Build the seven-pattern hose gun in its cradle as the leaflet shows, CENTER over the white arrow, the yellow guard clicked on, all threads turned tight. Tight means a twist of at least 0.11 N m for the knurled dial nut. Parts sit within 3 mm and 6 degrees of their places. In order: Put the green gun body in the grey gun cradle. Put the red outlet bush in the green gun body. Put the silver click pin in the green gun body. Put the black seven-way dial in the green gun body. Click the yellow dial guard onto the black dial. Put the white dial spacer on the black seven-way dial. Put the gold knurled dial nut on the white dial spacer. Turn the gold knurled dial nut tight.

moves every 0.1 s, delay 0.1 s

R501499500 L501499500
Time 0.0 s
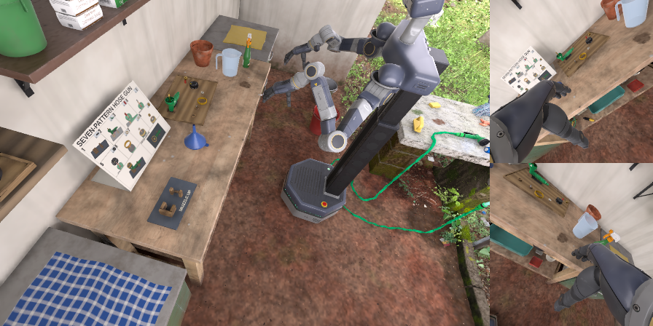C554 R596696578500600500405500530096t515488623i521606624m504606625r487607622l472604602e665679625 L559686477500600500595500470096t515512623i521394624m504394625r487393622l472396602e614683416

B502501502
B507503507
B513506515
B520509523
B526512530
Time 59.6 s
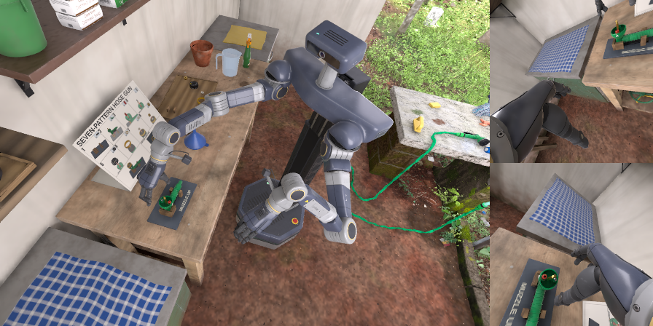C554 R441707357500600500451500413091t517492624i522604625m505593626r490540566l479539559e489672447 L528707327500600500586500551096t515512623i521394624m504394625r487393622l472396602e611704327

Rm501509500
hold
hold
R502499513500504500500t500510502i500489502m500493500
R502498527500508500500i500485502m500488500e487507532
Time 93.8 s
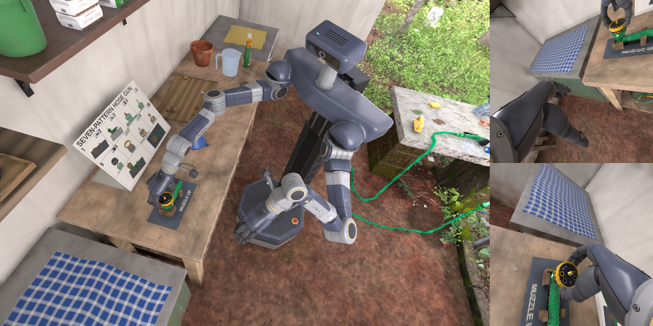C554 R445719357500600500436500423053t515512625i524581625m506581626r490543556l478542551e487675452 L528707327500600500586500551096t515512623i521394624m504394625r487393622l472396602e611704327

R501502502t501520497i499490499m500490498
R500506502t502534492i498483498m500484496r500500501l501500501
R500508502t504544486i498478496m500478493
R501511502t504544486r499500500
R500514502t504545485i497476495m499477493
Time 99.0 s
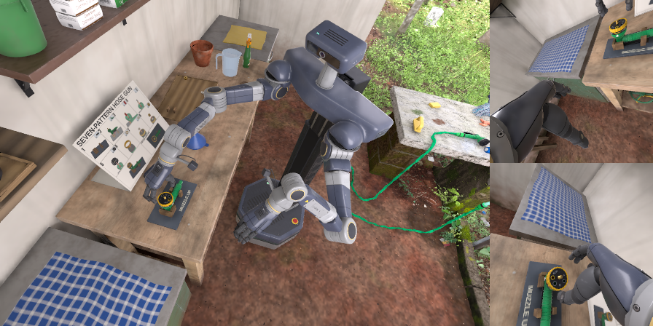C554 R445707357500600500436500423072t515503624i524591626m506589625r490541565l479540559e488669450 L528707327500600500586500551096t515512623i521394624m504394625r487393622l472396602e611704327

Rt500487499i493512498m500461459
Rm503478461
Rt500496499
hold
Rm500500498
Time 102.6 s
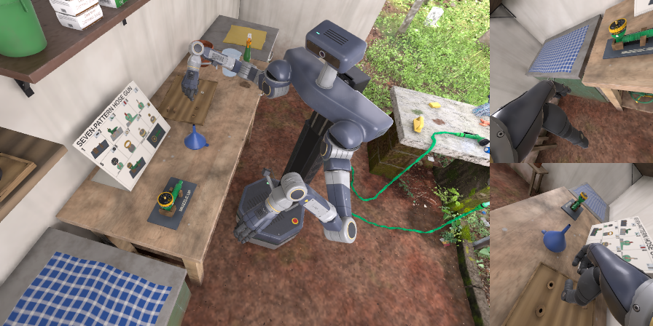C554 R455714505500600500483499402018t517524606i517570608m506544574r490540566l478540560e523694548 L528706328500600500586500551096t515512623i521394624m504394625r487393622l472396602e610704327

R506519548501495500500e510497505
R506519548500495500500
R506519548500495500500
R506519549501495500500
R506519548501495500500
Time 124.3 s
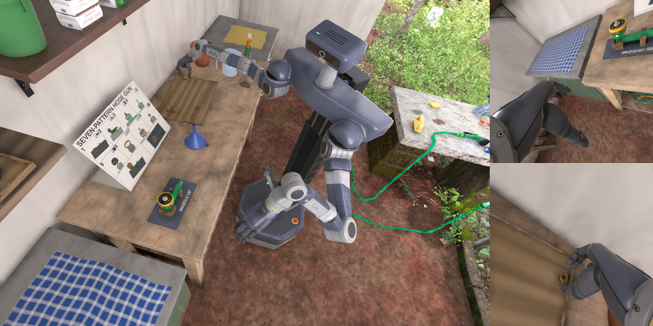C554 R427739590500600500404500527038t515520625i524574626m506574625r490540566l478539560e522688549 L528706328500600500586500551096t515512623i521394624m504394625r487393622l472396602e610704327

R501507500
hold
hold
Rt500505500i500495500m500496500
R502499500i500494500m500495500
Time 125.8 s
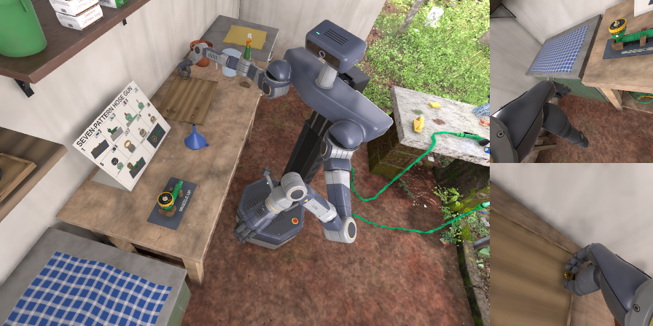C554 R427743590500600500404500527015t515530625i524559626m506561626r490540566l478539560e521690549 L528706328500600500586500551096t515512623i521394624m504394625r487393622l472396602e610704327

Rm500495498r500500497
Ri498493497m500494497r500500497l501500497
Rt502514496r500500497
Rr500500497l501500498
Ri499493498r500500497l500500498
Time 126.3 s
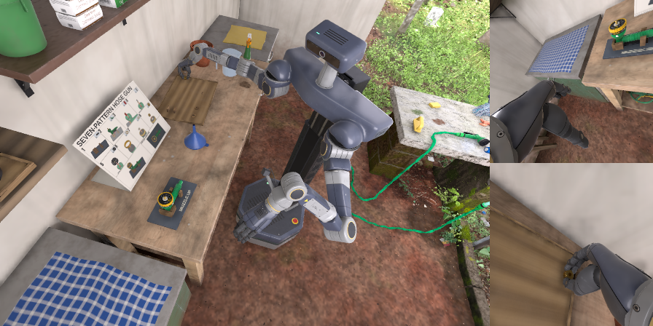C554 R427743590500600500404500527013t515532625i524559625m507561625r490540561l479539555e521690549 L528706328500600500586500551096t515512623i521394624m504394625r487393622l472396602e610704327

R501497499t502515496l500500498
R501489499r500501497l500500498
R502479500i498492498m499493498l500501498
R502473498
R503470495
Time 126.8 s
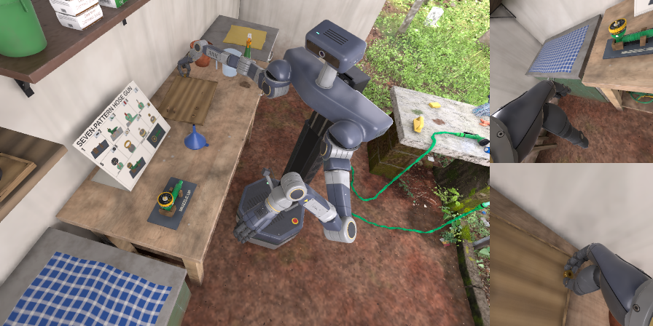C554 R427738590500600500404500527013t515532625i524559626m506561626r490541558l479540552e522689549 L528706328500600500586500551096t515512623i521394624m504394625r487393622l472396602e610704327

R505468489t503514496m500493497r500501499l500501499
R508466482e516488509
R510465475e519489509
R512466472r499501499l500501500e518490508
R511468474e514490506
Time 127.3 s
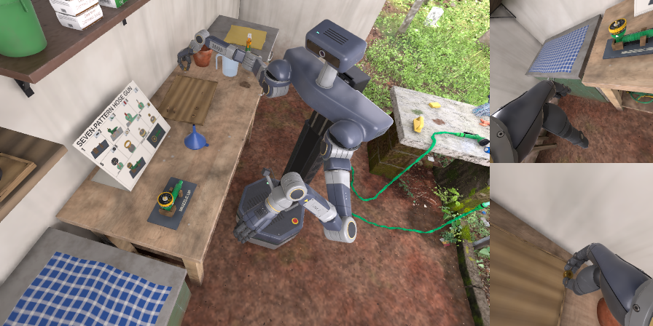C554 R431720581500600500404500527013t515532625i524559626m506561626r490542556l478541551e529683554 L528707328500600500586500551096t515512623i521394624m504394625r487393622l472396602e610703327

R509473477e511490504
R506480484
R505488491
R503494495
hold
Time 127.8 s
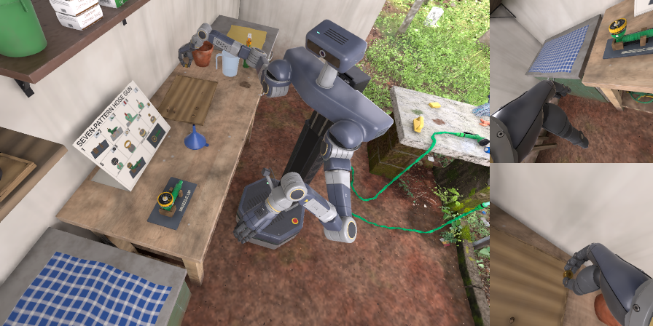C554 R435709572500600500404500527013t515532625i524559626m506561626r490542556l478542551e535679556 L528706328500600500586500551096t515512623i521394624m504394625r487393622l472396602e610703327

hold
R501499500 B500501500
B505506501
B512516502
B521526502
B528536503
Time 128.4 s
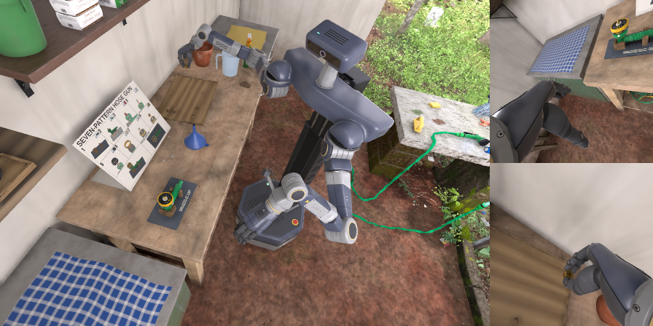C554 R434710569500600499404500527013t515532625i524559626m506561626r490542556l478542551e534679552 L528706325500600499586500551096t515512623i521394624m504394625r487393622l472396602e610704324

B533543505
B536546505
B536546505
B534544504
B530540504
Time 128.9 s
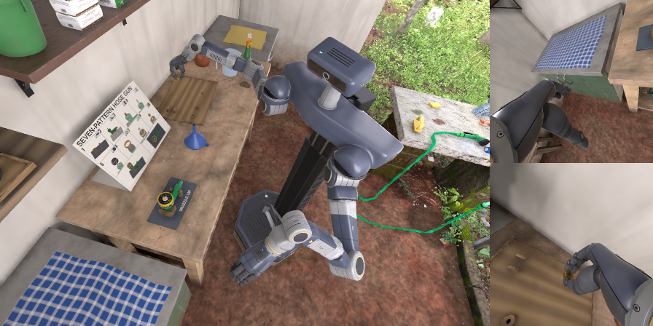C554 R428709535500600500403500525013t515532625i524559626m506561626r490542556l478542551e529679522 L526707293500600500585500553096t515512623i521394624m504394625r487393622l472396602e609704295

B525532503
B517522502
B509511501
hold
hold
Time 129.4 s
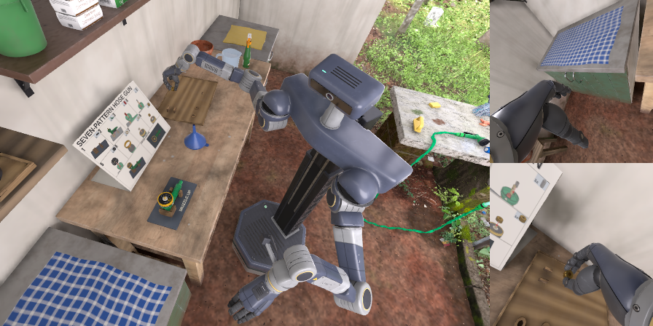C554 R425708514500600501403500524013t515532625i524559626m506561626r490542556l478542551e526679502 L526707272500600501585500553096t515512623i521394624m504394625r487393622l472396602e608703275

hold
hold
hold
hold
hold
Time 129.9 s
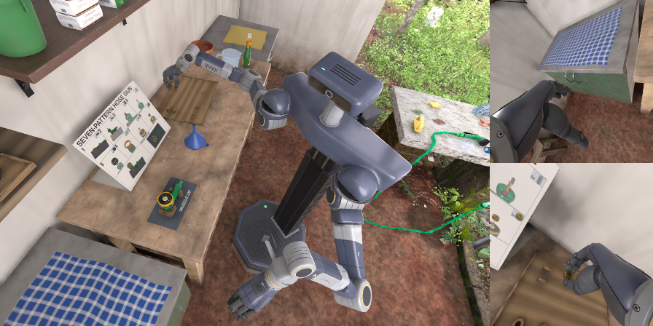C554 R425709515500600500403500524013t515532625i524559626m506561626r490542556l478542551e525679502 L525706274500600500585500553096t515512623i521394624m504394625r487393622l472396602e608703276

hold
R504498489500494500500
R506496475500487500500
R508495468500484500500
R510495465500482500500
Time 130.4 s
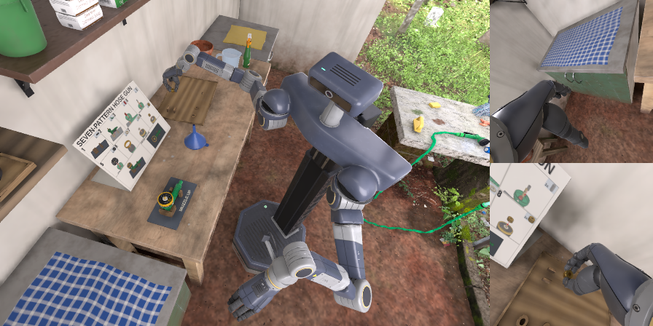C554 R426708510500600500401500515013t515532625i524559626m506561626r490542556l478542551e527680502 L525706274500600500585500553096t515512623i521394624m504394625r487393622l472396602e608703276

R510496464500481500500e506502501
R509496465499482500500t501514496i499492497r500501500
R509495465499482500500
R509495465500481500500
R508495465500481500500
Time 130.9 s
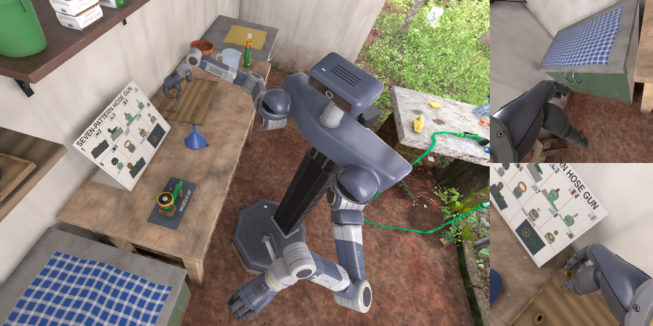C554 R432706491500600500402500480013t515532625i524559626m506561626r490543556l478542551e529682503 L525706274500600500585500553096t515512623i521394624m504394625r487393622l472396602e608703276

R509496464499482500500e496501499
R509496464499482500500
R509496465500482500500
R509497465500481500500
R507497464500481500500
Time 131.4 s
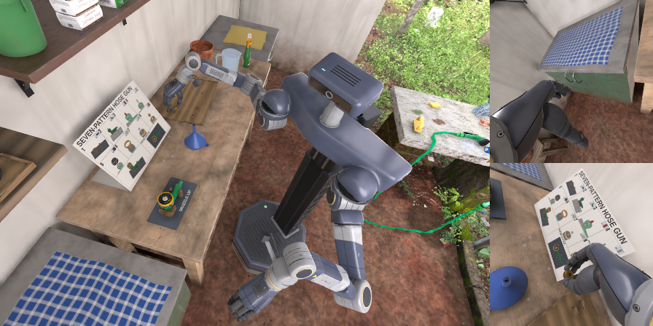C554 R437705471500600500415500447013t515532625i525558626m506561626r490543556l478542551e527684502 L525706274500600500585500553096t515512623i521394624m504394625r487393622l472396602e608703276

R505498464500482499500e486499496
R503499464499482499500e483498495
R502500464499482500500e481500493
R502500464500482500500e480500492
R502500464500481500500e478498491
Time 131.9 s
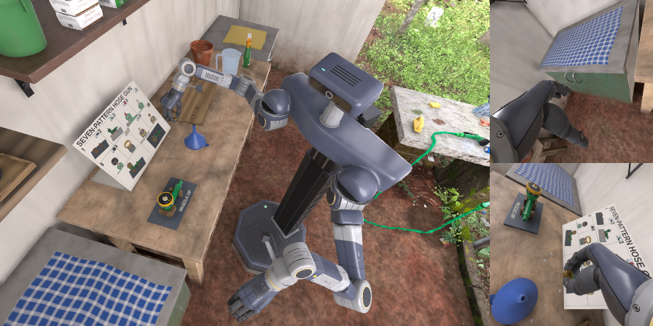C554 R439704451500600500439500421013t515532625i525558626m506561626r490543556l478542551e518685498 L525706274500600500585500553096t515512623i521394624m504394625r487393622l472396602e608703276

R501500464500481500500
R501500464500482500500t503514496
R502500464499482500500
R502500464499482500500
R502500464500482500500e475497483
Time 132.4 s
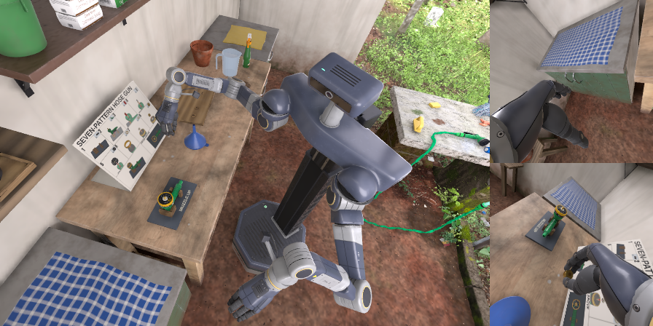C554 R440705431500600500471500404013t515532625i525559626m506561626r490543556l478542551e506684492 L525706274500600500585500553096t515512623i521394624m504394625r487393622l472396602e608703276

R501500463500482500500e475494482
R501500464500482500500
R502500464500482500500
R502500464499482501500
R502500464499481501500
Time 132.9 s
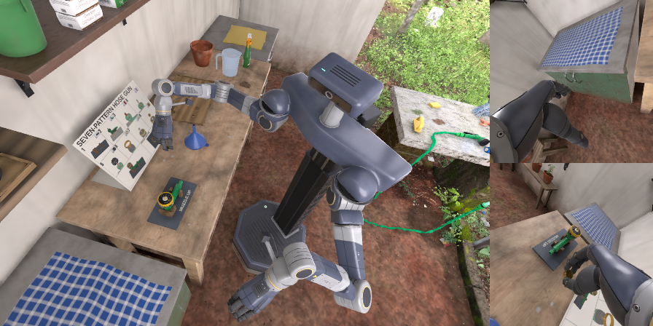C554 R442705408500600500510500400013t515532625i525559626m506561626r490543556l478542551e490682477 L525707274500600500585500553096t515512623i521394624m504394625r487393622l472396602e608704276

R501500464500481500500e476492470
R501500464500482500500e477489469
R502501464500482500500
R502501464500482501500
R501500464500482501500
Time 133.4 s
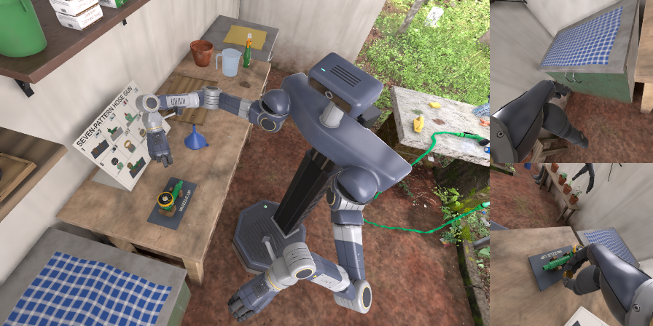C554 R442706390500600500541500409013t515532625i525559626m506561626r490543556l478542551e480679463 L525707274500600500585500553096t515512623i521394624m504394625r487393622l472396602e608704276

R501500464500482500500
R502500464500482500500
R502500464500482501500
R502500465500482501500e491486449
R501500465500481500500e496482444
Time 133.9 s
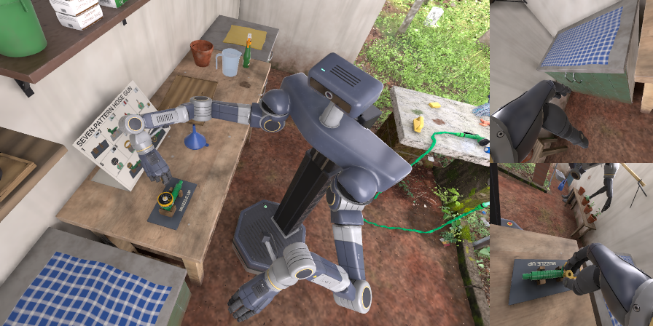C554 R443706370500600500570500429013t515532625i525559626m506561626r490543556l478542551e473675439 L525707273500600500585500553096t515512623i521394624m504394625r487393622l472396602e608703276

R501501466500482500500
R502505475500488501500
R502508487500493501500
R501506497
hold
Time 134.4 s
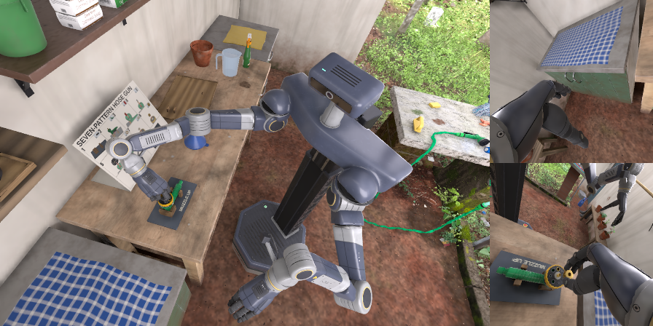C554 R444709354500600500587500451013t515532625i525559626m506561626r490543556l478542551e474669414 L525707273500600500585500553096t515512623i521394624m504394625r487393622l472396602e608703276

hold
hold
hold
hold
hold
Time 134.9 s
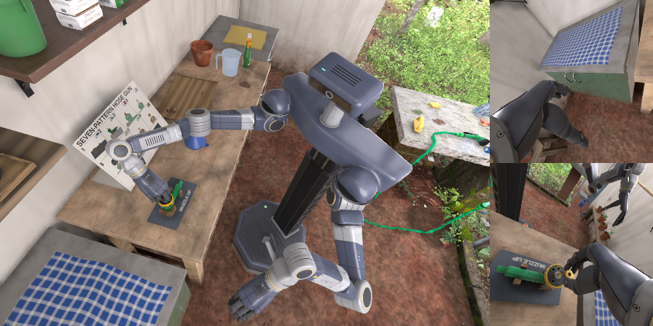C554 R444709354500600500587500451013t515532625i525559626m506561626r490543556l478542551e474669414 L525707273500600500585500553096t515512623i521394624m504394625r487393622l472396602e608703276

R502500502
hold
hold
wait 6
R504502506
R506504511
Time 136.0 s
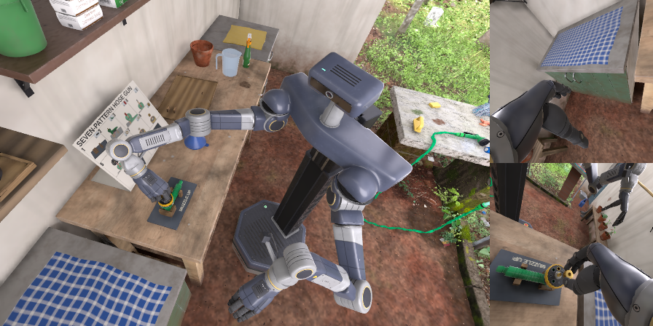C554 R444710354500600500587500451013t515532625i525559626m506561626r490543556l478542551e474670415 L525707273500600500585500553096t515512623i521394624m504394625r487393622l472396602e608703276

R504505509
R502505504
R502504501500500499500
R502503500
R502502500
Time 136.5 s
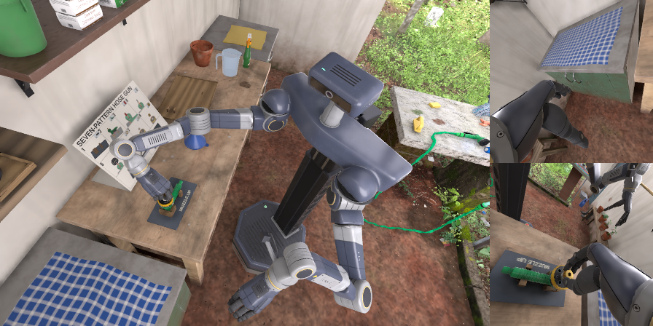C554 R445712357500600500587500451013t515532625i525559626m506561626r490543556l478542551e473673419 L525706274500600500585500553096t515512623i521394624m504394625r487393622l472396602e608703276

R501502501
hold
hold
hold
R501501501
